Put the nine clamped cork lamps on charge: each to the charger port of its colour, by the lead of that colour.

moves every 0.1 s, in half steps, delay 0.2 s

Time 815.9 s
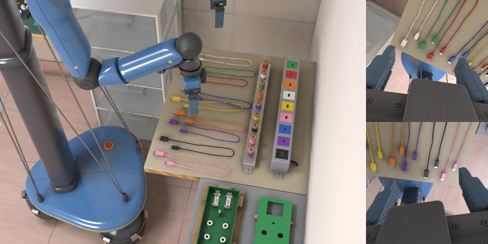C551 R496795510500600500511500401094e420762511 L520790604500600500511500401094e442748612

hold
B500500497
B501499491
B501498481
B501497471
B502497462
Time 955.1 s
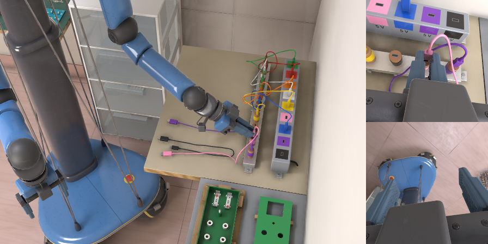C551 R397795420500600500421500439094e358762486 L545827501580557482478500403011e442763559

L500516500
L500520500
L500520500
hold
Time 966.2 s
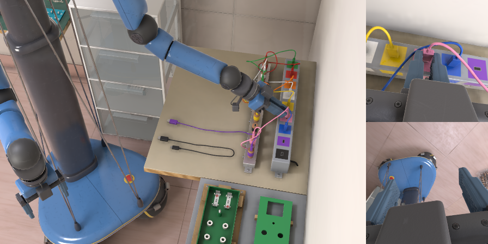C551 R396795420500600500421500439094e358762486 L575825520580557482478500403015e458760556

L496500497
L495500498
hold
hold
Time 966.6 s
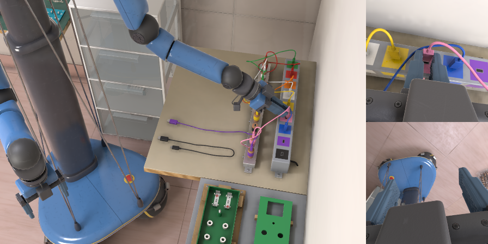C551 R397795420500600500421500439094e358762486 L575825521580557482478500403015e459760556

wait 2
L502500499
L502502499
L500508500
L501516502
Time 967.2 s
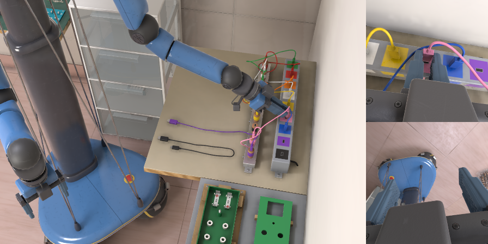C551 R397795420500600500421500439094e358762486 L575825521580557482478500403015e459760556

L501518502
L498518501
hold
hold
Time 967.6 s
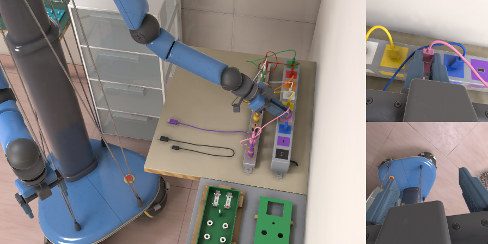C551 R396795420500600500421500439094e358762486 L575827521581556481478500403015e460759556

hold
L498522501
L498528501
L498534501
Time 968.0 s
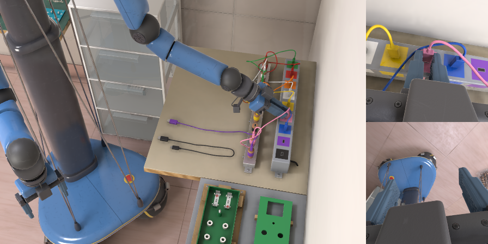C551 R396795420500600500421500439094e358762486 L575827521581556481478500403015e460759556

L498540501
L496540502
L496532502
L496516502
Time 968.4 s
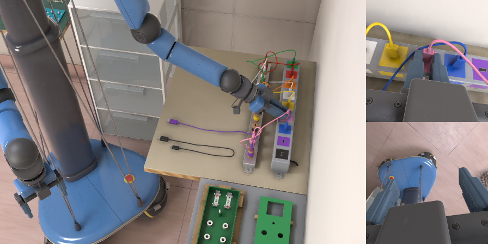C551 R396795420501600500421500439094e358762486 L575828520582554481478500403015e462759555

L496502502
L498498501
hold
hold
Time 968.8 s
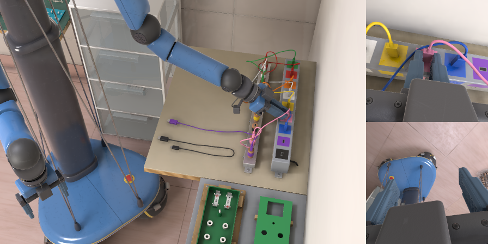C551 R397795420500600500421500439094e358762486 L575828520580557482478500403015e461759556

hold
hold
L498510501
L498522501
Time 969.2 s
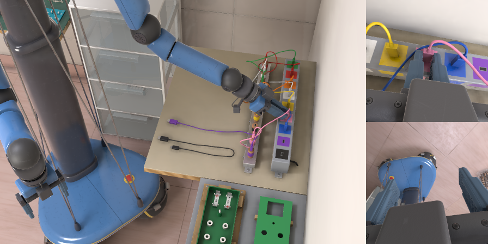C551 R396795420500600500421500439094e358762486 L575828520580557482478500403015e461759556

L499532503
L499540503
L499542503
L499538503
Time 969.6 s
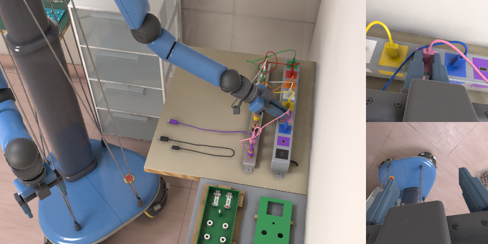C551 R396795420501600500421500439094e358762486 L575828521582554481478500403015e462759555

L499518503
L498500501
L498496501
hold
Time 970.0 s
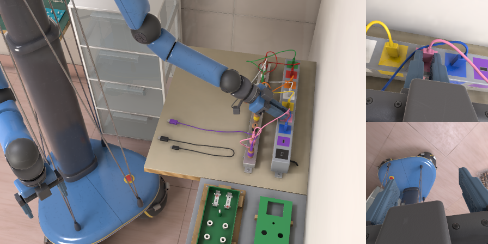C551 R396795420500600500421500439094e358762486 L575828521581555481478500403014e462759555

hold
hold
L498498501
hold
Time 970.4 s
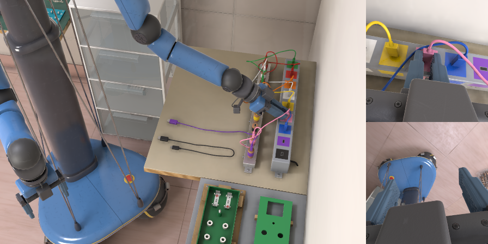C551 R397795420500600500421500439094e358762486 L575828521580557482478500403014e461759556

hold
hold
L498498501
hold
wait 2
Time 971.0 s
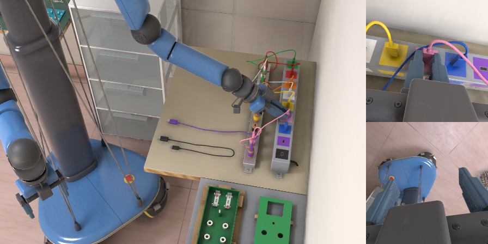C551 R397795420500600500421500439094e358762486 L575828521580557482478500403014e461759556

L498498501500500500510
L498498501500500500505
hold
hold
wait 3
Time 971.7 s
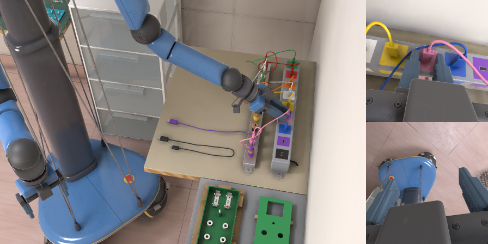C551 R396795420500600500421500439094e358762486 L575828521580557482478500403019e461759556

L492492502
L479480503
L469468506502500510500
L462460505505500524500
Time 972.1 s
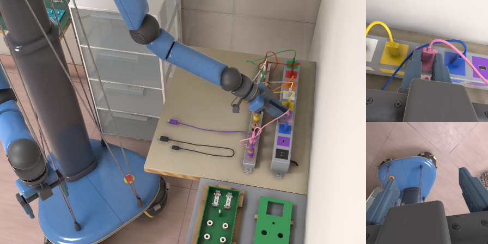C551 R397795420500600500421500439094e358762486 L575828521580557482478500403019e460759556

L451452499509500538500
L438448492511500546500
L422452486511500550500
L409458481511500552500
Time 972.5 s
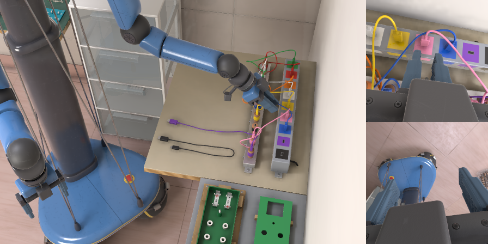C551 R396795420500600500421500439094e358762486 L564818521566573485478500403019e452761558

L400468476512500548500
L396478472512500543500
L392490469511500541500
L394500468510500540500
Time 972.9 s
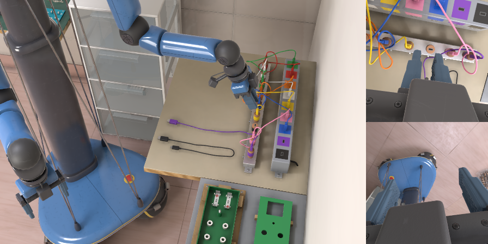C551 R397795420500600500421500439094e358762486 L544810516536593491478500403019e451761557

L394510468509500538500
L396518467509498538500
L397528469509498538500
L401536469508500536500
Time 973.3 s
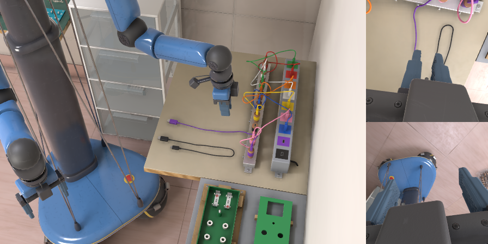C551 R396795420500600500421500439094e358762486 L524810510512599497477500403019e450761555

L407548471508500536500
L414558472507500539500
L427562477507500539500
L450562484507500534500
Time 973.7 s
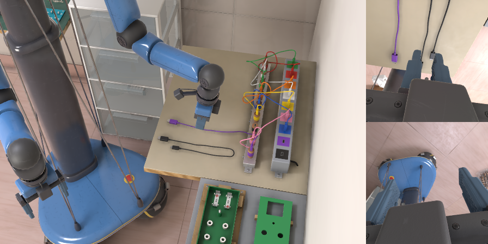C551 R396795420500600500421500439094e358762486 L500819503482598504477500403019e450761553

L472556491506498526500
L487542495504498518500
L495524498502500510500
hold
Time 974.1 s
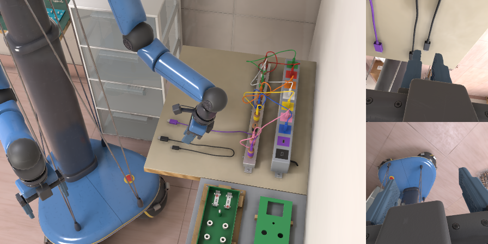C551 R397795420500600500421500439094e358762486 L490832500460591509478500402019e455759547

hold
hold
hold
L485516505502500508500
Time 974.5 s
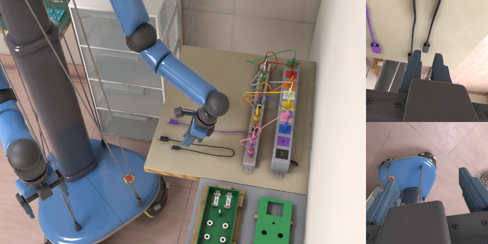C551 R396795420500600500421500439094e358762486 L490834500457590510478500403019e458758545

L469532508502500514500
L464540508505498520500
L466538507505498520500
L474530506502498513500
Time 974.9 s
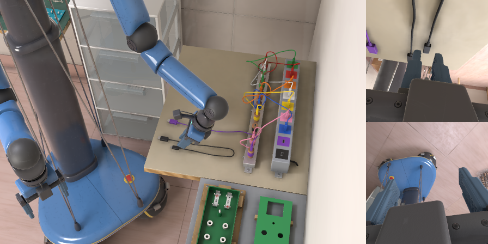C551 R397795420500600500421500439094e358762486 L485839501451586511478500402019e459758544

L485522505500500504500
hold
L498502501
hold
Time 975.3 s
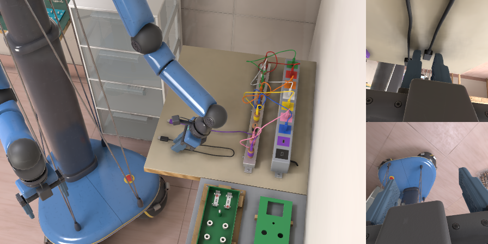C551 R397795420500600500421500439094e358762486 L481845502444582512478500402019e462756541

hold
L500500500500500500480
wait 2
L500498500
hold
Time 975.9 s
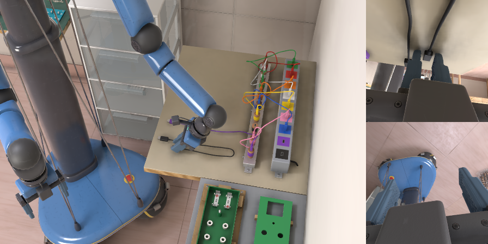C551 R397795420500600500421500439094e358762486 L480845502444582512478500402019e462756541

hold
L500498500499500498500
L502486499498500490500
L505472502496500482500
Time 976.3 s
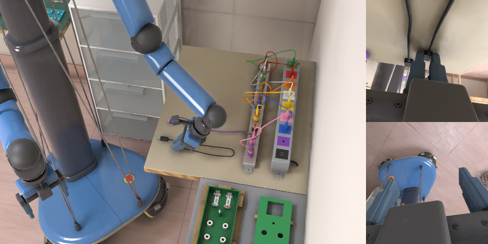C551 R396795420500600500421500439094e358762486 L480845502444582512478500402011e462756541

L513460505493500472500
L525452506492500464500
L544448508491500458500
L565448511490500451500
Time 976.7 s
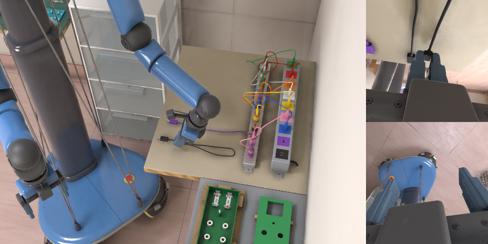C551 R397795420500600500421500439094e358762486 L483838502459591509479500402011e454760548

L582452514489500450500
L593456514489500450500
L602464514489500450500
L605470516489500450500
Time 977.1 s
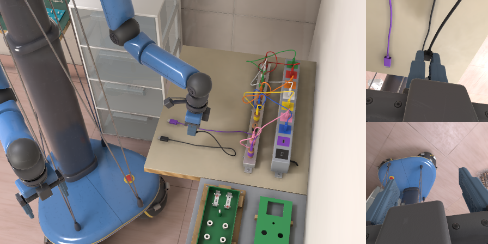C551 R396795420500600500421500439094e358762486 L498827505493600501478500402011e444762557

L608476517489500450500
L608484517489502450500
L603492517489502450500
L596498516489500450500
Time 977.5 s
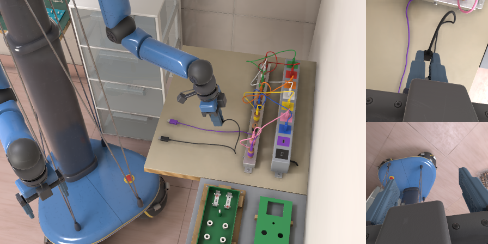C551 R397795420500600500421500439094e358762486 L518821508525597494479500402011e440763561

L586504514487500449500
L572510512488500451500
L553516510489500454500
L534518506491500462500
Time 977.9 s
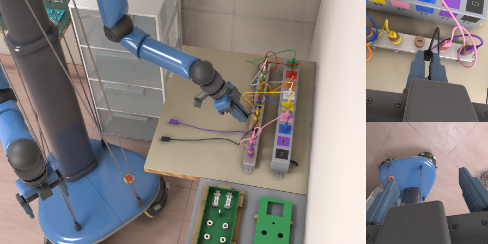C551 R397795420500600500421500439094e358762486 L541821512562577486478500402011e438763563

L517520503494500474500
L509520500498500486500
L504512500
hold
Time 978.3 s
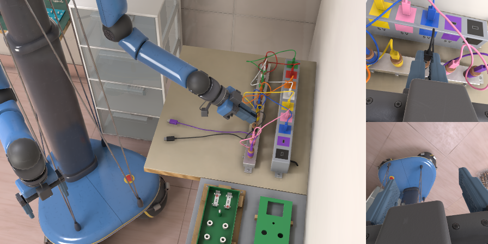C551 R396795420500600500421500439094e358762486 L548824513578559482478500402011e437763564

L500502500
hold
hold
L500506500
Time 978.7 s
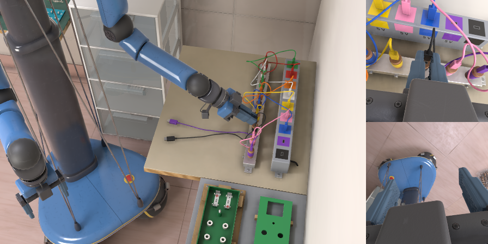C551 R397795420500600500421500439094e358762486 L548826513580558482478500402011e438763563

L498512501
L498514501
L500514500
L500520500
